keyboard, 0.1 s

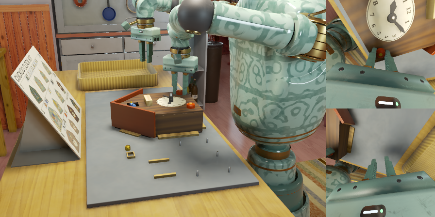R -67 300 1292, 0 100 0, -76 -1 65, 23. L 56 376 1130, 0 100 0, -93 0 37, 24. Base. Camera 475, 0 36 93, 100 1 0

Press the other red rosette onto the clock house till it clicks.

L> f1 s1 x24
